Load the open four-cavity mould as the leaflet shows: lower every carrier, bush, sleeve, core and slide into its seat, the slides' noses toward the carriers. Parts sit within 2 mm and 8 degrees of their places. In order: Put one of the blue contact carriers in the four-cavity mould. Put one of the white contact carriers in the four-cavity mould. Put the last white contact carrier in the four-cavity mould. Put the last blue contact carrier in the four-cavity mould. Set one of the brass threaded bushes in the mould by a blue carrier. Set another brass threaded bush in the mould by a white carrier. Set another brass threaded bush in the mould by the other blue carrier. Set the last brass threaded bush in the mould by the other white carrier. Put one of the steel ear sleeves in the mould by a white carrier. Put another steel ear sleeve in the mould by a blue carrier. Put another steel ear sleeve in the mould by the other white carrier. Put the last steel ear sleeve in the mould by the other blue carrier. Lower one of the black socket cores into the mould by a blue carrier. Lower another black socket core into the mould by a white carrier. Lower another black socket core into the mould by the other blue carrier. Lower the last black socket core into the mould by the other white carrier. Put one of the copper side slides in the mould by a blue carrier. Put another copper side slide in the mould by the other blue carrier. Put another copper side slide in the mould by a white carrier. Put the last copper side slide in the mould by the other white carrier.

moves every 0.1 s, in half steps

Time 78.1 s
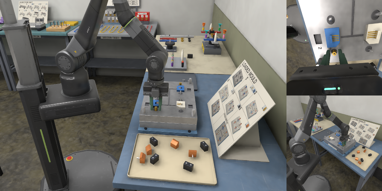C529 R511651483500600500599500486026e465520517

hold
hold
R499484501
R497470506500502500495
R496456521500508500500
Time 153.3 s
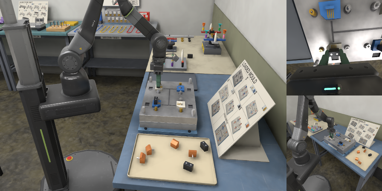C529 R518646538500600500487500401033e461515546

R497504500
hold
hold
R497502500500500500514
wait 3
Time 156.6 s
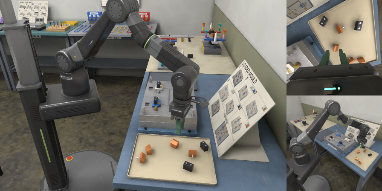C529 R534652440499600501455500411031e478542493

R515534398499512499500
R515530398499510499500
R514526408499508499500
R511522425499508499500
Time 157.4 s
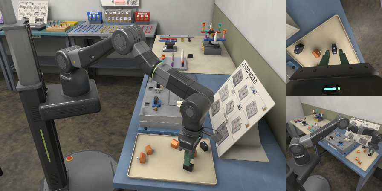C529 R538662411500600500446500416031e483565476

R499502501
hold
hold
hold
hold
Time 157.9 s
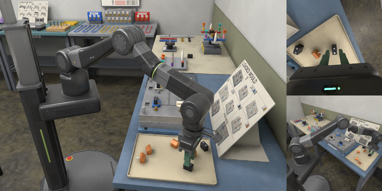C529 R538663411500600500446500416031e483566476

R496502501
R496508501500502500500
R496514501
R497518503
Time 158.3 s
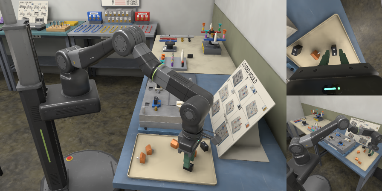C529 R538665411500600500445500416031e484567475

R497518503
R499516501
R497510500
R497506500
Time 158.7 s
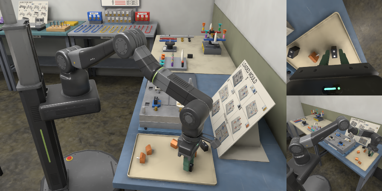C529 R538669411500600500446500416031e484569475

hold
hold
R499496501500500500477
hold
R497498503
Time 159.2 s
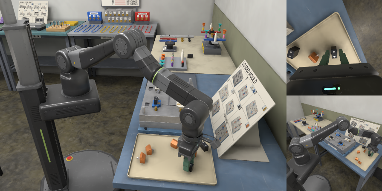C529 R538669411500600500445500416031e484569475

hold
hold
hold
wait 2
R500482508500496500500
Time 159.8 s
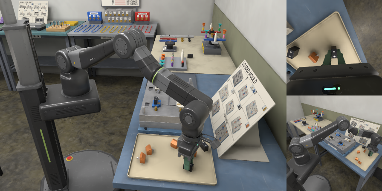C529 R538669411500600500445500416017e484569475

R500464520500490500500
R502444545500480500500
R502432568500470500500
R503424581500464500500
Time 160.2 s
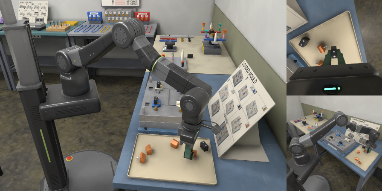C529 R539659420500600500458500409017e483558481

R503426583500460500500
R503430586500460500500
R503434589501458501500
R505444593501456501500
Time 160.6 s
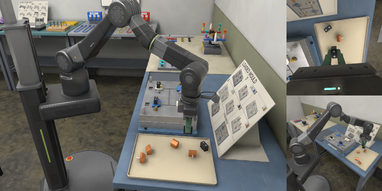C529 R540646436500600499483499401017e479542494

R506458600500454500500
R506476606500450500500
R506490609501448499500
R506498609503450500500
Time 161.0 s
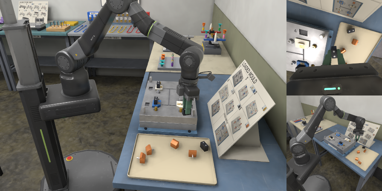C529 R542639461500600500525500403017e477532507

R506498609501450501500
R506496609500448500500
R506496609500448500500
R506496609501450499500
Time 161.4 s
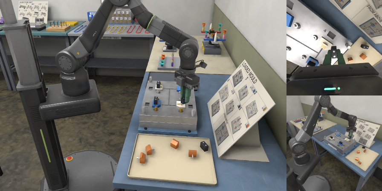C529 R544639485500600500560500420017e476527519

R506498609501450499500
R506498609500448500500
R507498610500448500500
R507500610500450500500
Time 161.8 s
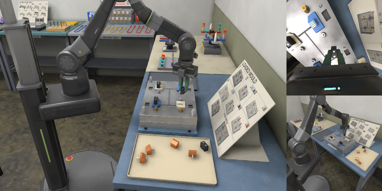C529 R546639508500600499586500449017e475525531

R504502608500450500500
R505508599503454500500
R505512585503460500500
R502514557501474499500
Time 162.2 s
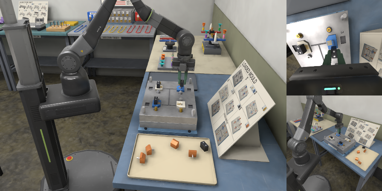C529 R548641530500600500598500481017e476525542

R500510528500486500500
R498506510
R499504504
R499502501
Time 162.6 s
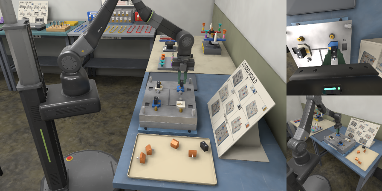C529 R548643534499600500599501487017e477526544

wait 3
R497498500
hold
hold
R497498500
R496500499
R496502499
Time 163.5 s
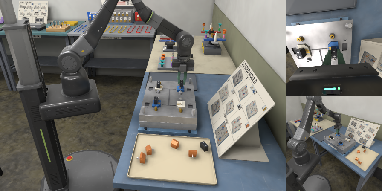C529 R548644533499600500599501487017e477526544

R497504500
R499506501
R499510501
R497510500
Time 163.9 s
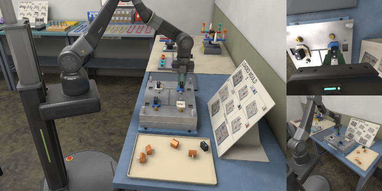C529 R548646533499600500599501487017e478527544

R497510500
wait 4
R497500500500500500515
R497500500500500500514
hold
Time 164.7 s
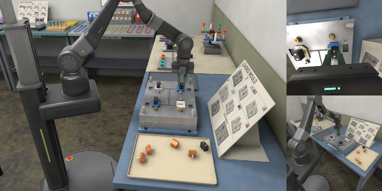C529 R548647533500600500599500487017e478528544

hold
hold
hold
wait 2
R499484499
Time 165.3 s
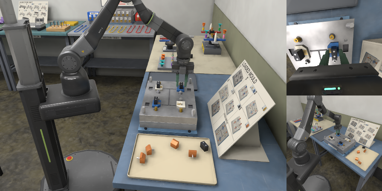C529 R548647533499600500599501487031e478528544

R500470494
R502454476501496499500
R505446453501492499500
R507454424500488500500
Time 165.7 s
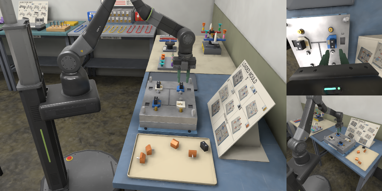C529 R549637526500600500600500491031e475525541

R510470404500486500500
R513484393500484500500
R513494390500484500500
R513500390499484499500
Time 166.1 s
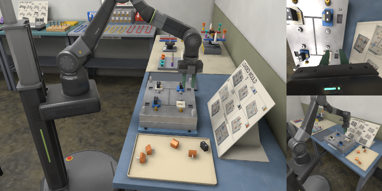C529 R552634502500600501600500503031e477526530

R513500390499484499500
R511498391499482501500
R511500391499482501500
R511508391499484499500
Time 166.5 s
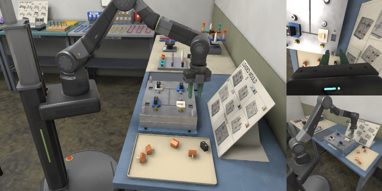C529 R555635478499600500599501516031e481533518

R511520394499486499500
R510536401499486499500
R508552408500486500500
R509562412499486499500
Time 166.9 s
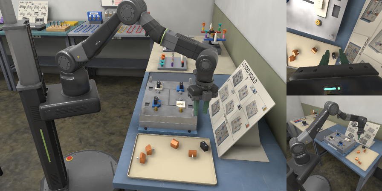C529 R557642459499600500597501525031e487544505

R509566415499486499500
R508568419499488499500
R506566429499490499500
R503550455499494499500
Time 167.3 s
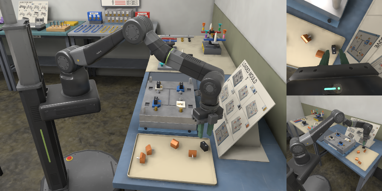C529 R559659440499600500594500535031e492561494

R502532479500496500500
R500514494
R497508500
hold
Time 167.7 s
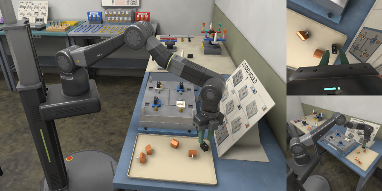C529 R559662438499600500593501536031e493565491

hold
R499498501
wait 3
R499502501
R499508501
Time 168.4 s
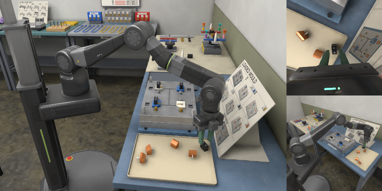C529 R559663438499600500593501536031e494566491

R499516501
R499520501
R499520501
R497516500
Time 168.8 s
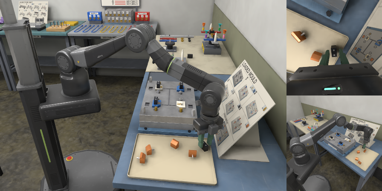C529 R559667438499600500593501536031e495568491

R496510501
R497506503
hold
hold
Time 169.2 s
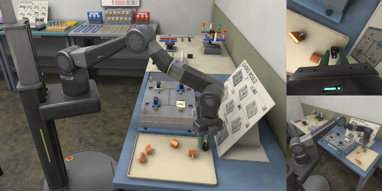C529 R559669438499600500593501536031e495569491

R497498500499500499477
hold
hold
hold
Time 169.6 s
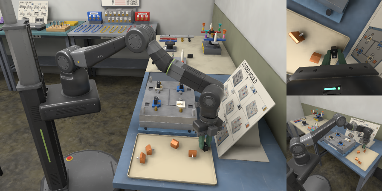C529 R559669438500600500593500536018e495569491

hold
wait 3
R497480503
R496462507500502500500
R491438523500506500500
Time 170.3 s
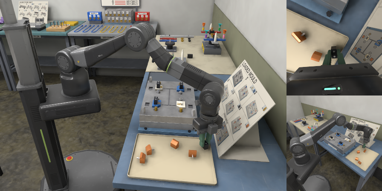C529 R559666439500600500594500535017e494566492

R484424544500512500500
R478414561500516500500
R475418572501518501500
R474422579501520501500
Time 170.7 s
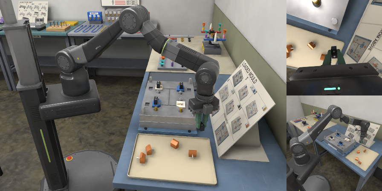C529 R556649451500600500597500525017e488549500

R471426582500522500500
R469432586500524500500
R468442590501524501500
R466468597501526501500
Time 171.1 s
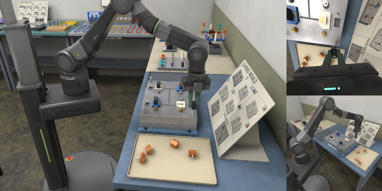C529 R550635469500600500600500507017e479533512

R466496600500526500500
R469522592500524500500
R474536576500520500500
R482536548501512501500
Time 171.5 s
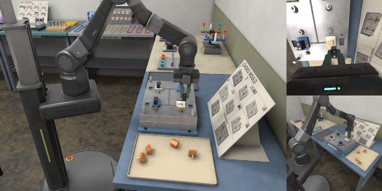C529 R544639488500600499599500489017e475526521

R490524524500506500500
R493514507
R497504503
R497500500
